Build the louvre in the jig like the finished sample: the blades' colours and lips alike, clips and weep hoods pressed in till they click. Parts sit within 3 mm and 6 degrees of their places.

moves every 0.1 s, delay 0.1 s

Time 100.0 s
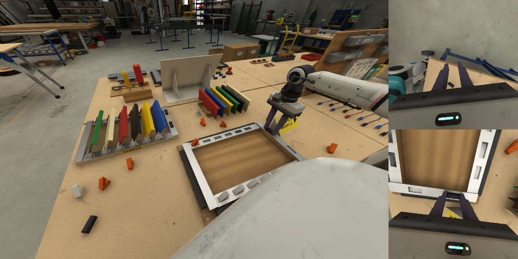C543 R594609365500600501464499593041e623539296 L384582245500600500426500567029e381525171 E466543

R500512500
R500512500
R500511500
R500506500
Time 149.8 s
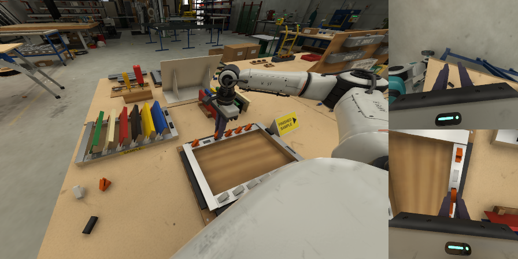C543 R530607356500600500463500593015e597538323 L384583245500600500426500567029e381525170 E466543

R500505499499501499500
R500506500
R501506500
R501506500
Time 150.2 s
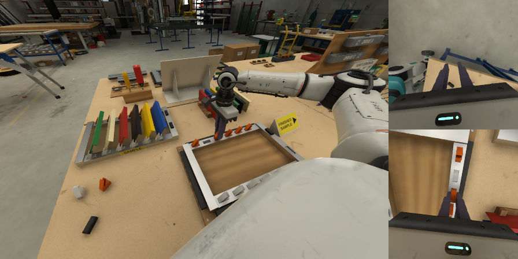C543 R530609356501600499464501593015e597538324 L384583245500600500426500567029e381525170 E466543

R500507500
R499508500
R500510500
R500509500e499499501
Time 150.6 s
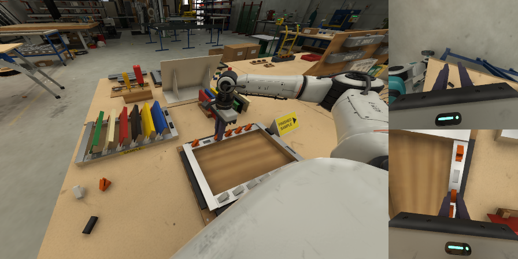C543 R530612356501600500464501593015e597539324 L384583245500600500426500567029e381525170 E466543

R500512500
hold
R500510500
R500506500
R500500500
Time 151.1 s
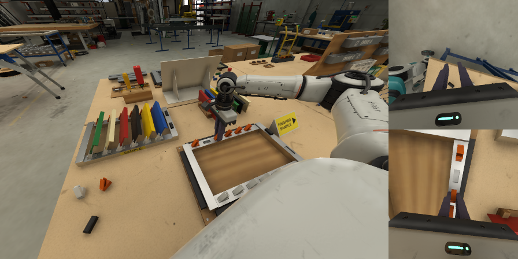C543 R530613357501600500464500593015e597539325 L384583245500600500426500567029e381526171 E466543

R500498500
R500496500
R500495500
hold
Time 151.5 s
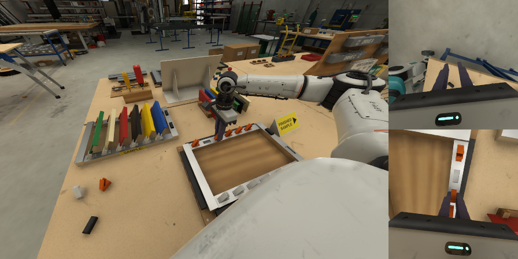C543 R530613356501600500464500593015e597538324 L384583245500600500426500567029e381525170 E466543

hold
hold
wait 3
R499500500
R499502500499500500514
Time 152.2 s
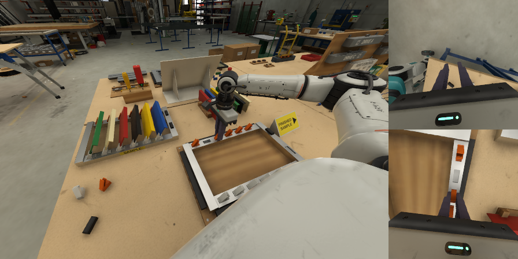C543 R530612356501600500464500593015e597538324 L384583245500600500426500567029e381525170 E466543

hold
hold
hold
hold
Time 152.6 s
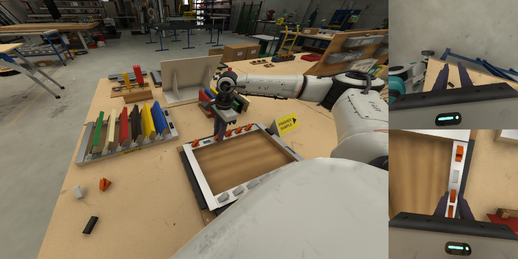C543 R530613356500600500464500593029e597538324 L384583245500600500426500567029e381525170 E466543

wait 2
R501489500
R499477499
R492469496500499500500
R482469491500498499509
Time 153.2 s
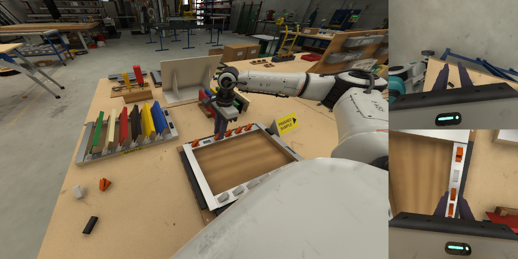C543 R530608356500600500464500593029e597537324 L384583245500600500426500567029e381525170 E466543

R466478484500495499500
R453488478499491500500e465492518
R448495475499488500500e460492518
R447498474500487500500e458495516
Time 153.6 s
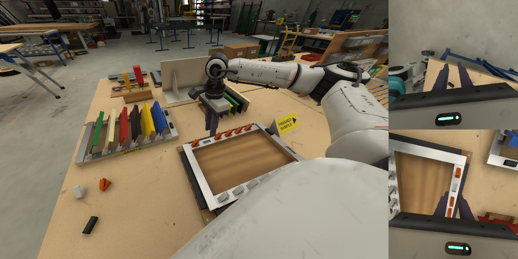C543 R516598349501600499456501590029e587534329 L384583245500600500426500567029e381525170 E466543

R446500473500487501500e454496514
R446500474500487501500
R446501474500487501500
R446501474500487501500
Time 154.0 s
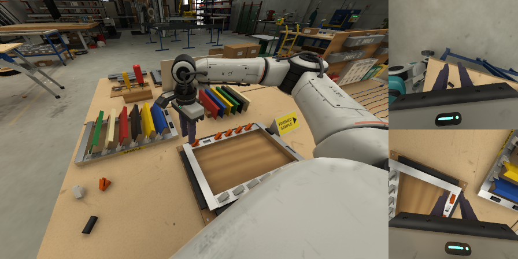C543 R492597338501600500439501580038e567532335 L384582245500600500426500567029e381525170 E466543

R446500474500486501500
R446500474500486501500
R446500474500487501500
R446500474500487501500
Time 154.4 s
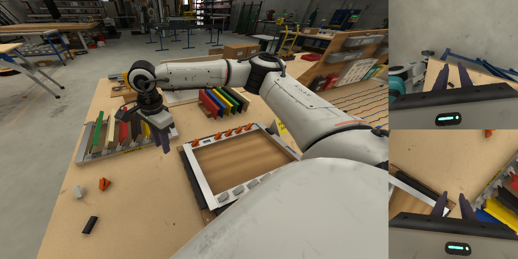C543 R469597326501600500424501565038e542532335 L384583245500600500426500567029e381525170 E466543

R447500474500487501500
R447500475500487501500
R446500475500487501500
R446502475500487501500
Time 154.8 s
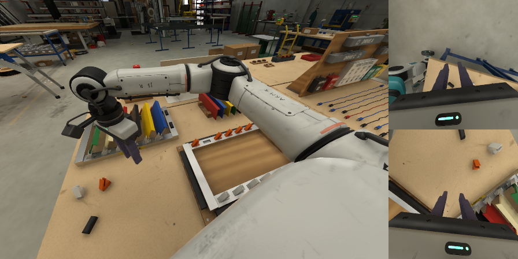C543 R445597314501600499413501549038e518532328 L384583245500600500426500567029e381525170 E466543

R448507475501490501500
R454512478501493501500
R470518486501496502500
R486521495
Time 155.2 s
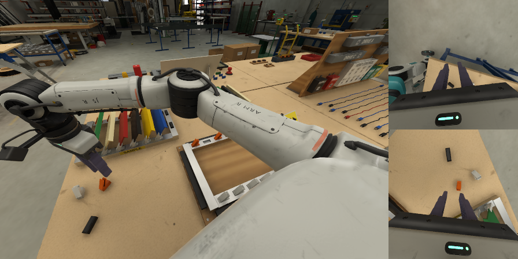C543 R423600303502600499406502535038e497534311 L384583245500600500426500567029e381525170 E466543

R495514501
hold
R500500500500500500500
R500500500
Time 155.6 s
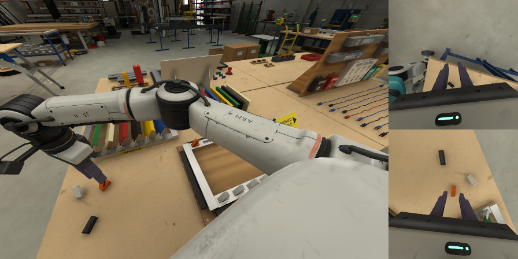C543 R419606302500600500406500534038e494537308 L384583245500600500426500567029e381525170 E466543

hold
hold
hold
R500513501
R500526501500500501500
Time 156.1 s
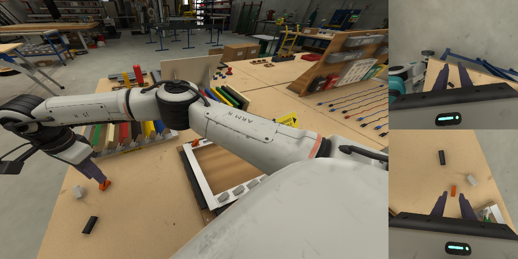C543 R419606302500600500406500534038e494537308 L384583245500600500426500567029e381525170 E466543

R500529500
R500523500
R500513500
hold
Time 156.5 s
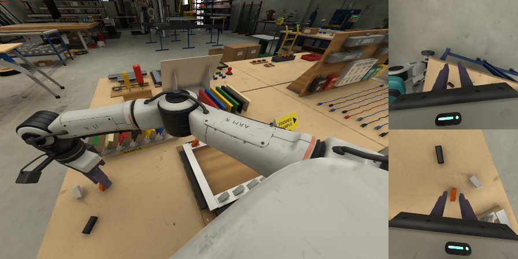C543 R419616302500600500406500534038e494543308 L384583245500600500426500567029e381525170 E466543

hold
R500500500500500500462
hold
hold
hold
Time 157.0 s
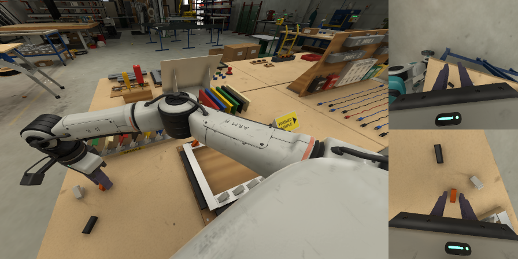C543 R419618302500600500406500534038e494543308 L384583245500600500426500567029e381525170 E466543

hold
hold
hold
hold
R500486500
